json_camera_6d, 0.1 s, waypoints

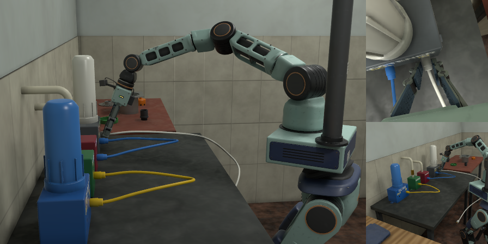R -292 34 1768, -39 91 16, -13 -23 96, 26. Base. Camera 1345, 1 -97 -23
{"arm": {"position": [-0.292, 0.034, 1.768], "rotation": [-0.914, -0.350, -0.207, -0.130, -0.230, 0.965], "gripper": 0.026}, "base": [0.000, 0.000, 0.000]}

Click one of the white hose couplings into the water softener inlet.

{"arm": {"position": [-0.292, 0.033, 1.768], "rotation": [-0.912, -0.353, -0.210, -0.134, -0.229, 0.964], "gripper": 0.036}, "base": [0.001, -0.001, 0.000]}
